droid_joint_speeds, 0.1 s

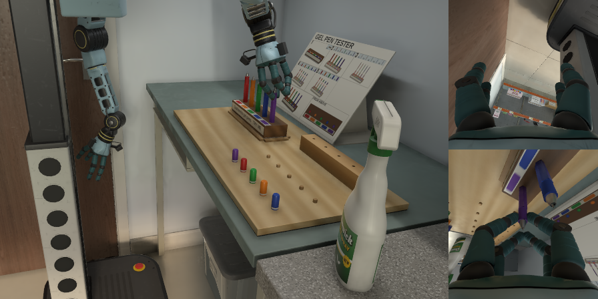R joints 82 45 -103 104 58 -85 30, 500 -242 1058, 25 -34 -91, 81 58 1, 8, tips 18 -13 130, 19 12 131, -19 6 130, -19 -5 130. L joints -13 22 -51 45 -147 49 -46, -20 283 643, -51 8 -86, 27 -93 -25, 112, tips 19 66 131, 19 -66 131, -19 -66 131, -19 66 131. Torso joints 898. Base. Camera 15 -1149 1323, 32 86 -40, 94 -32 5

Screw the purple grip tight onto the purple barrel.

[-0.21, -0.35, 0.35, -0.76, 0.50, -0.52, 1.28, 1.00, 0.000, 0.000, 0.000, 0.000, 0.000, 0.000, 0.000, 0.000, 0.000, 0.000, 0.000, 0.000, 0.00, 0.00, 0.00, 0.00, 0.00, 0.00, 0.00, 0.00, 0.000, 0.000, 0.000, 0.000, 0.000, 0.000, 0.000, 0.000, 0.000, 0.000, 0.000, 0.000, 0.000, 0.000, 0.000, 0.00]
